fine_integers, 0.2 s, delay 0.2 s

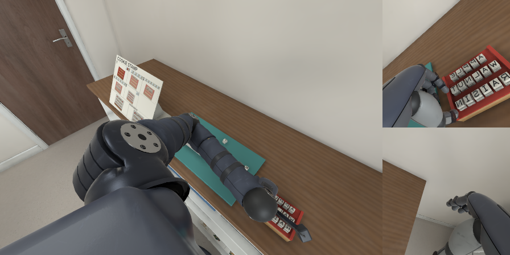R 486 -199 471, 0 0 -100, 100 0 0, 96, tips 15 -12 123, 21 106 124, 4 106 125, -13 107 122, -28 104 102. L 398 106 73, 3 1 -100, -96 -29 -3, 20, tips 15 -22 124, 15 -72 125, 6 -43 71, -10 -40 63, -22 -40 57. Base. Head 59 47. Camera 92 67 652, 35 58 -73, 85 -52 0
48620,-19907,47055,-22221,-22197,4,9600,1494,-1205,12306,2111,10565,12424,395,10633,12532,-1254,10669,12162,-2815,10436,10223,39794,10631,7289,-25013,18596,-260,2039,1528,-2220,12433,1532,-7190,12532,611,-4329,7111,-1008,-4046,6305,-2190,-3951,5676,0,0,0,10249,8227

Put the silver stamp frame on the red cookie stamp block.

48591,-19869,47051,-22231,-22202,2,9600,1492,-1200,12307,2112,10562,12425,393,10631,12533,-1256,10666,12164,-2816,10434,10224,41762,19000,7955,-25194,18136,-437,3938,1525,-928,12472,1517,-8406,12520,600,-4352,7441,-1008,-4047,6491,-2107,-3872,5926,1,2,4,10237,8225
